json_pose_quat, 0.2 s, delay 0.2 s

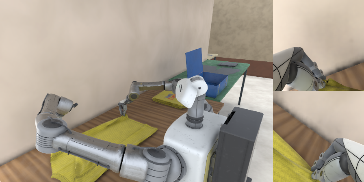R 734 -274 49, 1 0 -100, 100 0 1, 0, tips 17 43 135, 26 55 136, 9 56 136, -11 51 131. L 834 220 140, 15 0 -99, -96 -26 -14, 0, tips 17 -43 134, 26 -56 136, 6 -54 136, -11 -51 132. Base. Camera -167 623 741, 60 -71 -36, -77 -64 -2
{"right": {"position": [0.734, -0.274, 0.049], "rotation": [0.001, 0.708, 0.706, 0.003], "gripper": 0.000, "thumb": [0.017, 0.043, 0.135], "index": [0.026, 0.055, 0.136], "middle": [0.009, 0.056, 0.136], "ring": [-0.011, 0.051, 0.131]}, "left": {"position": [0.834, 0.220, 0.140], "rotation": [0.046, -0.791, 0.608, -0.057], "gripper": 0.000, "thumb": [0.017, -0.043, 0.134], "index": [0.026, -0.056, 0.136], "middle": [0.006, -0.054, 0.136], "ring": [-0.011, -0.051, 0.132]}, "base": [0.000, 0.000, 0.000]}

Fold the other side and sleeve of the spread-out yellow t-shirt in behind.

{"right": {"position": [0.709, -0.276, 0.053], "rotation": [0.009, 0.708, 0.706, 0.010], "thumb": [0.022, 0.080, 0.116], "index": [0.019, 0.034, 0.125], "middle": [0.006, 0.044, 0.130], "ring": [-0.011, 0.052, 0.131]}, "left": {"position": [0.763, 0.221, 0.147], "rotation": [0.042, -0.783, 0.619, -0.052], "thumb": [0.022, -0.077, 0.117], "index": [0.019, -0.033, 0.125], "middle": [0.006, -0.043, 0.130]}}
